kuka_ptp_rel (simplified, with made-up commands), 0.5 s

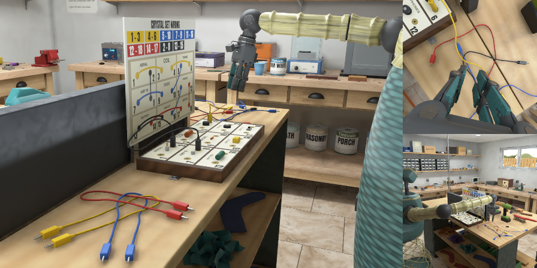R joints 129 61 55 82 -64 -83 -42, 794 -526 1003, 12 19 -97, 84 -54 -1, 24. Torso joints 489. Base. Camera 52 684 1219, 57 -77 -27, -80 -60 2

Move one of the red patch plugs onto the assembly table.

PTP_REL {A1 -5.22, A2 -2.56, A3 -2.09, A4 -7.65, A5 1.07, A6 5.97, A7 2.74}
